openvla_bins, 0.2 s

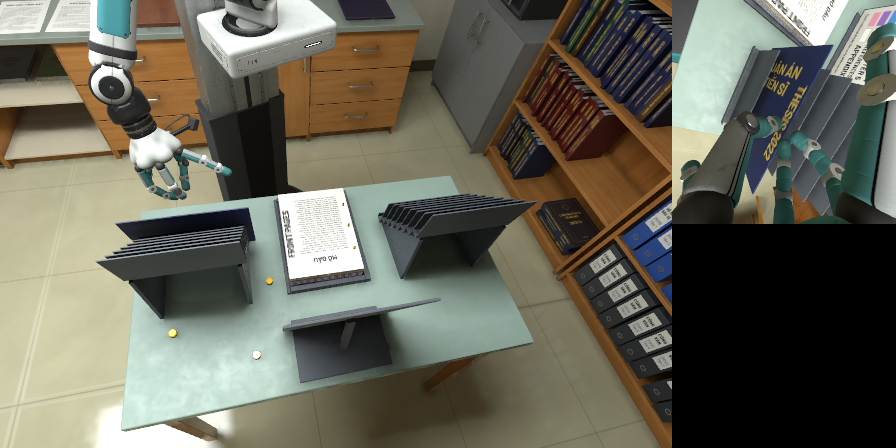R -354 -77 844, 24 73 64, -21 68 -70, 17, tips 0 -17 147, 112 -37 129, 10 13 146, -10 13 146, -113 -37 129. Base. Camera 978, 8 -57 -82

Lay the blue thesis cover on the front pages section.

116 134 112 114 104 119 28 128 128 128 128 128 128 128 128 128 128 128 128 128 128 128 128 128 128
